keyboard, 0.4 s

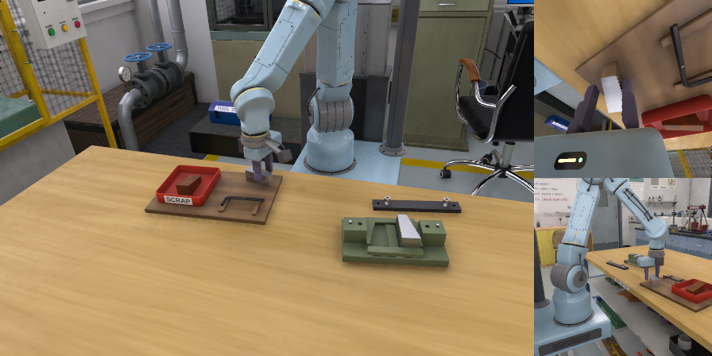R -52 506 815, 1 100 0, -56 0 -83, 36. Camera 549, -4 53 84, 100 7 0

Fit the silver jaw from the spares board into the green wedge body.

> x36
